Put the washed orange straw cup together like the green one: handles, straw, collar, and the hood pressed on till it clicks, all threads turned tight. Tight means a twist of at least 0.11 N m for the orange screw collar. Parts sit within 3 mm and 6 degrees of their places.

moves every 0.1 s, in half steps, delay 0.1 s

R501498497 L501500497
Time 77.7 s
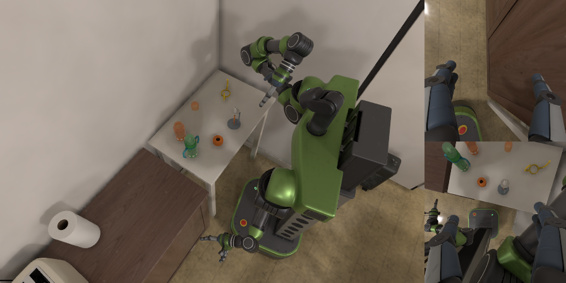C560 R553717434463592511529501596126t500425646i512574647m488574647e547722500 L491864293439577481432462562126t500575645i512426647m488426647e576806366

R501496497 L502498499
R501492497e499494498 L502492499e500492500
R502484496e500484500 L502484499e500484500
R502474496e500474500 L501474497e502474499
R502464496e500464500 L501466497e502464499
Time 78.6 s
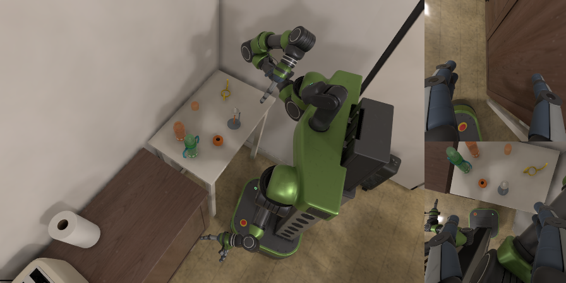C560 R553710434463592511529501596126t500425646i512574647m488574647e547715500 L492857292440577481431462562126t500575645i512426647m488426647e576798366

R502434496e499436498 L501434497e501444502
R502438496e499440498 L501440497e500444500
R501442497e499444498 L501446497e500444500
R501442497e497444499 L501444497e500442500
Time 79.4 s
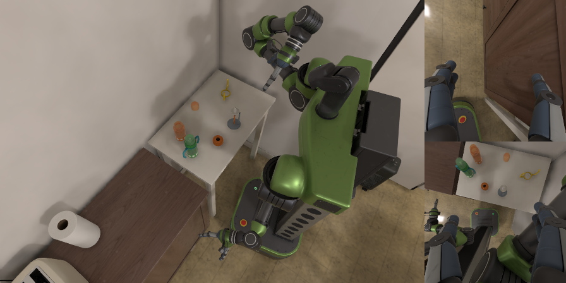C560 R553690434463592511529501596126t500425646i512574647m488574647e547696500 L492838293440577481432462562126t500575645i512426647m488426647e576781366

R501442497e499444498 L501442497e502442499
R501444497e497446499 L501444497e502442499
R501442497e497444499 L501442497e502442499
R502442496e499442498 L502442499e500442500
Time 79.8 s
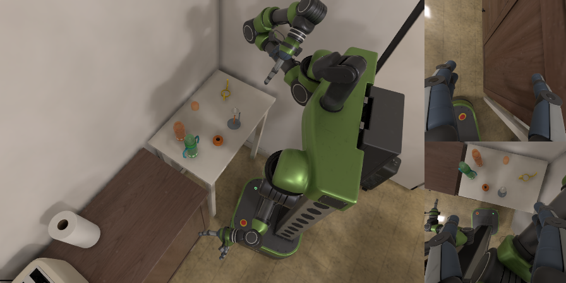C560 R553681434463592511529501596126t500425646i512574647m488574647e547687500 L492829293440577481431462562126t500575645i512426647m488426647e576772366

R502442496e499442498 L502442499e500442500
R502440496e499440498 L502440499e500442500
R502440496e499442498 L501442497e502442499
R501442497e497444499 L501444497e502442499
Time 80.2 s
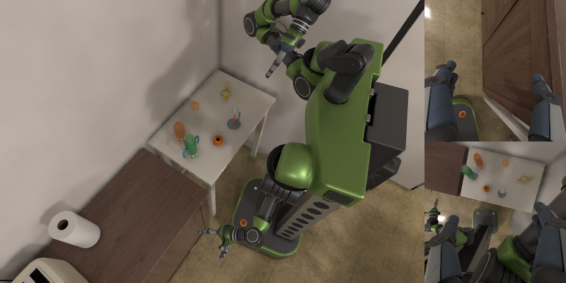C560 R553672434463592511529501596126t500425646i512574647m488574647e547678500 L492819293440577481432462562126t500575645i512426647m488426647e576762366

R501440497e497442499 L501442497e502442499
R501442497e497444499 L501444497e502442499
R502440496e499442498 L501442497e502442499
R502440496e499440498 L501442497e502442499
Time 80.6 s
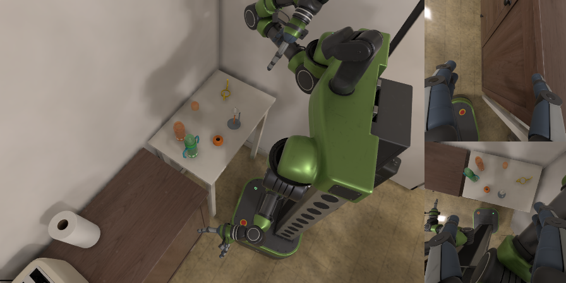C560 R553663434463592511529501596126t500425646i512574647m488574647e547669500 L491810293440577481431462562126t500575645i512426647m488426647e576753366

R502440496e499440498 L501440497e502442499
R502440496e499442498 L502440499e502442499
R502444496e497446499 L502444499e502442499
R502442496e497444499 L502444499e502442499
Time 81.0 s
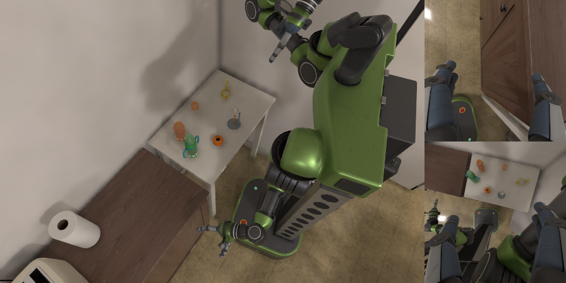C560 R553654434463592511529501596126t500425646i512574647m488574647e547660500 L491801292440577481431462562126t500575645i512426647m488426647e576744366

R501442497e497444499 L501444497e502442499
R501440497e497444499 L501442497e502442499
R502440496e497442499 L501442497e500442500
R501440494e499442498 L501442497e500442500
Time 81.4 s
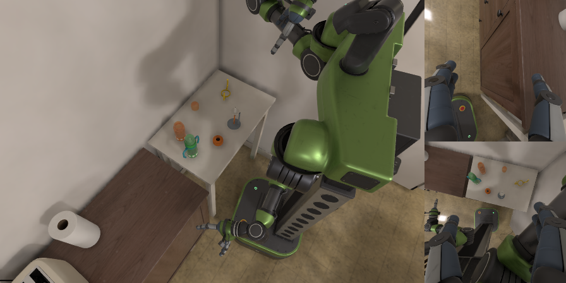C560 R553645434463592511529501596126t500425646i512574647m488574647e547651500 L491792293440577481431462562126t500575645i512426647m488426647e576735366

R501440494e499442498 L501442497e500442500
R502444496e497446499 L501444497e500442500
R502450496e497452499 L501450497e501444497
R502458496e498460501 L501460497e501448497
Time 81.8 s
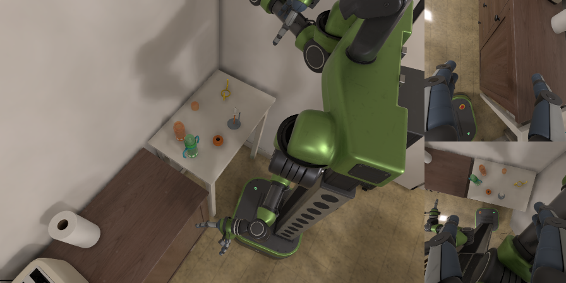C560 R553636434463592510529501596126t500425646i512574647m488574647e547642500 L491783293440577481432462562126t500575645i512426647m488426647e576726366

R502468496 L501470497e501460497
R502478496 L502480499e499474498
hold
R501494497
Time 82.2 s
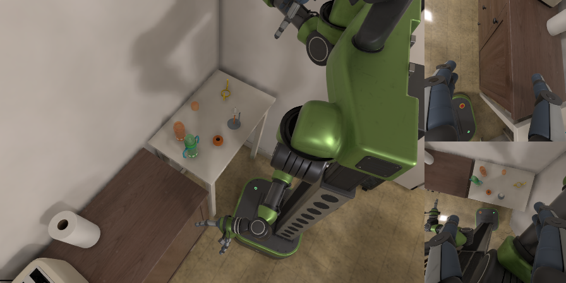C560 R553631434463592511529501596126t500425646i512574647m488574647e547636500 L491778293440577481432462562126t500575645i512426647m488426647e576719365

hold
L501498497
hold
hold
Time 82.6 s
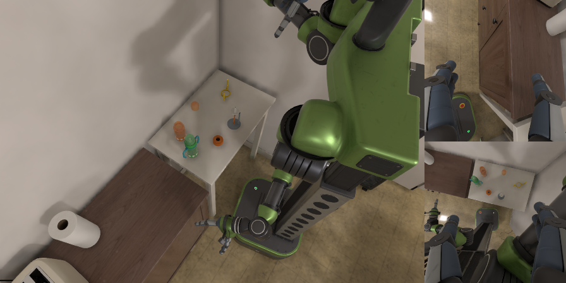C560 R553630434463592511529501596126t500425646i512574647m488574647e547636500 L491777293440577481432462562126t500575645i512426647m488426647e576719366

R498498497491486494500t500506500i500494500m500494500 L487510482514502503500t500493500i500507500m500507500
R494500499482472485500t500512500i500488500m500488500 L471520464527506509500t500488500i500512500m500512500
R488502503467456478500i500489500m500489500 L455524439543512513500t500488500i500512500m500512500
R483504506460446473500t500511499i500490499m500490499 L446516420552518515500t500489500i500511500m500511500
R477506509453440473500t500511499i500489499m500489499 L442500414556528510500t500498500i500501500m500501500
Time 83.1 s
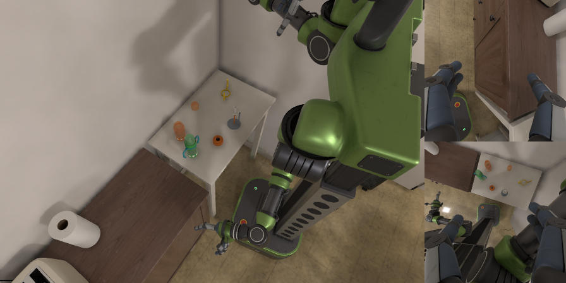C560 R553630435468595499519507598111t500435646i512563647m488563647e544644499 L488780289436577490434453559111t500565646i512437647m488437647e571724359

R475510513446438474500t500511500i500489500m500489500 L439482425553538502500t500489501i500508501m500508501
R474512516442438475500t500512500i500488500m500488500 L432468469541546491500t500496500i500504500m500504500
R473516517440438476500t500513500i500487500m500487500 L424462518527550479500i500503499m500503499
R470522521439440477500t500512500i500488500m500488500 L422466572512546474500t500500499i500500499m500500499
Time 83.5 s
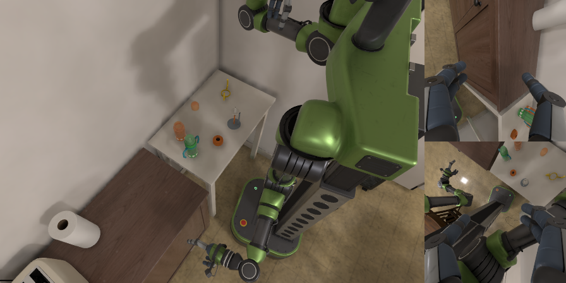C560 R549632436488593466489533594086t500448645i512551647m488551647e540668491 L478779279435573523446435554094t500555646i512444647m488444647e558734334

R466528525437442478500t500512500i500488500m500488500 L427472602499540472500t500487500i500509500m500509500
R463534532436444476500t500512500i500488500m500488500 L435476620492534476500t500500499i500501500m500501500
R463540532436444476500t500504500i500497500m500497500 L446476625487530482500t500502500
R464544534438444475500t500508499i500494499m500494499 L455474629484526486500
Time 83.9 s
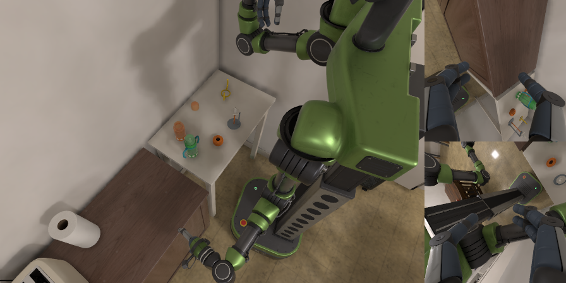C560 R544635439515576437469564570057t500463646i512537647m488537647e538689478 L467774292454580539450441563083t500549646i512449647m488449647e557736324

R464550534442444475500t500503500i500497500m500497500 L464472633483524492500t500503500
R464556536445442473500t500505500i500495500m500495500 L473470634482524494500
R462564542448438473500t500503500i500498500m500498500 L481468636483522499500
R463570546451434474500t500514496i500490498m500490498 L488466637485522502500
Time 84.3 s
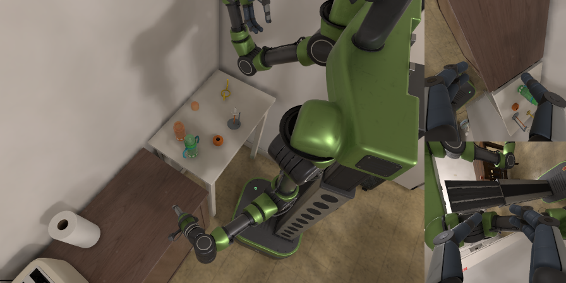C560 R539642444546548425464587534046t500468645i512532646m488532646e541705464 L460771312466586537456450575093t500555646i512446647m488446647e560735323

R465576550453430477500t500503500i500498500m500498500 L493464636485522507500
R473578552456428478500t500509498i500492499m500492499 L498462633487524510500
R481582557456426482500t500493502i500503501m500503501 L503462630490524514500
R491584562457424484500 L506462628492524514500
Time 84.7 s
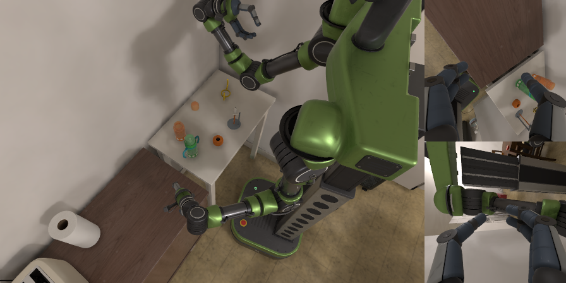C560 R534653452576521439471596497033t500476644i512526646m488526646e542714451 L458766333469589533467457584093t500556646i512446647m488446647e564735321

R500584568457422487500 L509462629495524515500
R510586576458422489500 L507462630496528517500
R519590584456420490500 L505464633499530517500
R525590590457422491500 L499468635502534518500
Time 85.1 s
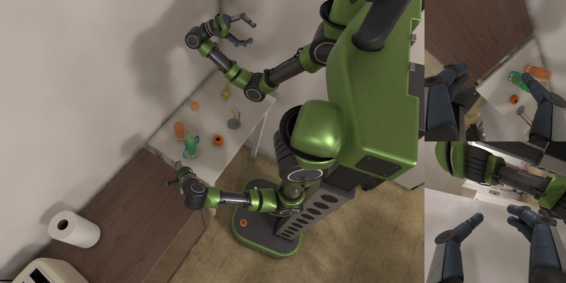C560 R533665464596502472487593465041t500470645i512529646m488529646e547720441 L458760353467588534481459589093t500556646i512446647m488446647e564735317

R530590594455424492500 L493474634503536517500
R531592596456426494500 L483480633504540514500
R528594598456424494500 L475486631504542514500
R522598597459424495500 L465492630503544512500
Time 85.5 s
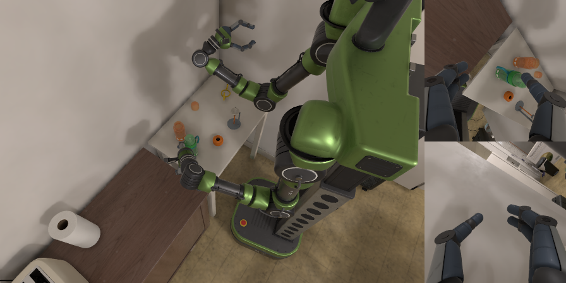C560 R537679479599495512511582443042t500470645i512529646m488529646e559728433 L457756374467585540502458591093t500556646i512446647m488446647e557736316

R517600595459424495500 L458498630503544512500
R508602589459424495500 L454506627500544512500
R499604583459424495500 L458514627496542512500
R488608576458420493500 L471530624485540514500
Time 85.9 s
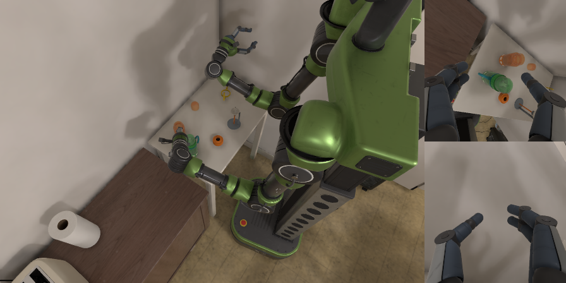C560 R539695495586499551538567436042t500470645i512529646m488529646e575734426 L451756395472583548525458587093t500556646i512446647m488446647e540735322

R477612569460418492500 L490544621478536518500
R466614559462418488500 L510556611470532521500
R458614547466420486500 L526562599467528523500
R452614537472424482500 L534560582466522525500
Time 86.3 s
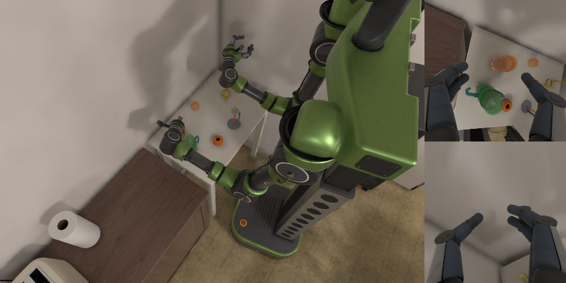C560 R535713507558510581567551446042t500470645i512529646m488529646e593736420 L447762414474585545546470583093t500556646i512446647m488446647e527732331

R448614530476426477500 L538556568468520524500
R445616525483428473500 L536548555474516523500
R446618519488432470500 L532538544479514520500
R448624515495434465500 L523526526485510514500
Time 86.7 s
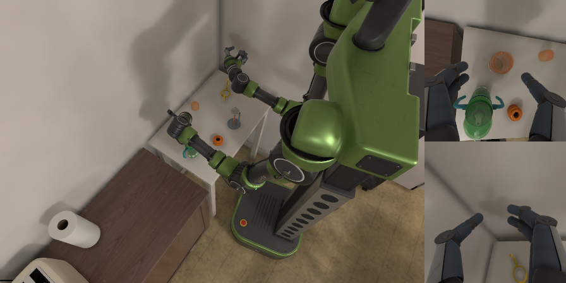C560 R526732513524519595589535471042t500470645i512529646m488529646e604735414 L452771426468589533558491581093t500556646i512446647m488446647e526730338

R452630511500436465500
R460636504504436465500 L507504503
R467640497505438466500
R475640487507440470500
